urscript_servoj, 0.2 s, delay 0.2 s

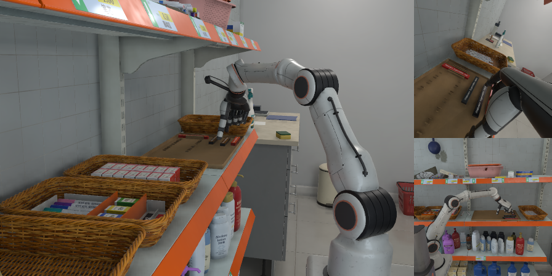R joints 51 29 64 -34 61 33, 531 -611 58, 22 0 -97, 1 -100 1, 100, tips 21 -16 175, 21 149 176, 9 62 105, -14 57 93, -31 55 85. Torso joints 404. Base. Camera 223 1021 357, 22 -96 -19, -97 -23 1
servoj([0.8831, 0.4985, 1.1133, -0.5986, 1.0612, 0.5834])
rq_move(69)
set_thumb([0.021, -0.016, 0.175])
set_index([0.021, 0.149, 0.176])
set_middle([0.009, 0.062, 0.105])
set_ring([-0.014, 0.057, 0.093])
set_little([-0.031, 0.055, 0.085])
set_torso([0.404])
set_base([0.000, 0.000, 0.0000])

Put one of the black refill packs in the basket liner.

servoj([0.9196, 0.6034, 0.9772, -0.5844, 1.0840, 0.5186])
set_middle([0.008, 0.062, 0.104])
set_ring([-0.014, 0.057, 0.094])
set_little([-0.030, 0.055, 0.084])
